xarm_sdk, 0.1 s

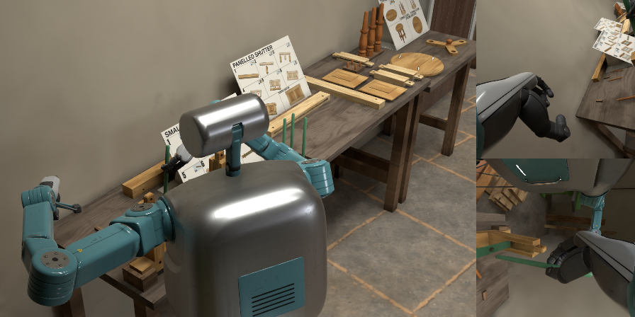R 405 61 356, 49 54 -68, -74 67 -1, 5, tips 15 35 124, 24 55 125, 6 55 125. L 362 402 352, 41 -11 -91, -87 23 -42, 28, tips 16 -17 107, 16 -77 107, 6 -44 74. Base. Camera -1162 591 1387, 77 -37 -52, -44 -90 0
right.set_servo_cartesian([405.3, 60.5, 355.7, -179.2, 47.2, -131.3])
right.set_gripper_position(44)
right.move_thumb(15.5, 35.1, 123.9)
right.move_index(23.9, 54.7, 124.9)
right.move_middle(6.0, 55.2, 125.0)
left.set_servo_cartesian([361.9, 402.0, 351.9, -154.9, 0.1, -105.0])
left.set_gripper_position(251)
left.move_thumb(16.1, -16.9, 106.6)
left.move_index(16.1, -77.1, 107.4)
left.move_middle(6.4, -43.5, 73.9)
base.move(0.0, 0.0, 0.0)

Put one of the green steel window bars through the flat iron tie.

right.set_servo_cartesian([400.4, 57.3, 354.7, -179.2, 47.2, -131.3])
right.set_gripper_position(0)
right.move_thumb(15.2, 45.3, 120.8)
right.move_index(22.7, 50.8, 123.6)
right.move_middle(5.7, 49.4, 122.1)
left.set_servo_cartesian([361.8, 402.0, 352.0, -154.9, 0.1, -104.9])
left.move_thumb(16.2, -17.0, 106.5)
left.move_index(16.1, -76.9, 107.3)
left.move_middle(6.4, -43.4, 73.2)
base.move(-0.1, 0.0, 0.0)
